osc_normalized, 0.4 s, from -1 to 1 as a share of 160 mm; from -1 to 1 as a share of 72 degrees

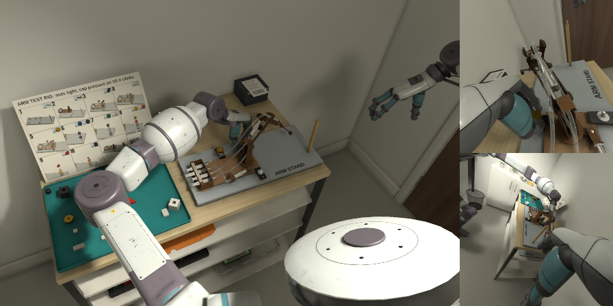R 804 -449 223, 0 1 -100, 9 100 1, 119, tips 21 -14 152, 30 130 154, 6 130 155. L 864 73 62, -14 -13 -98, -70 71 1, 17, tips 24 -37 153, 33 -74 153, 9 -75 153. Base. Camera -36 240 1015, 66 -9 -75, -10 -99 4

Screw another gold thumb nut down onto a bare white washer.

[0.000, 0.000, 0.000, 0.000, 0.000, 0.000, -1.00, 0.000, 0.000, 0.000, 0.000, 0.000, 0.000, 0.000, 0.000, 0.000, 0.005, -0.006, 0.001, -0.002, -0.005, -0.438, 0.96, -0.005, 0.073, 0.027, 0.006, -0.024, 0.007, 0.000, -0.033, 0.012, 0.000, 0.000, 0.000]
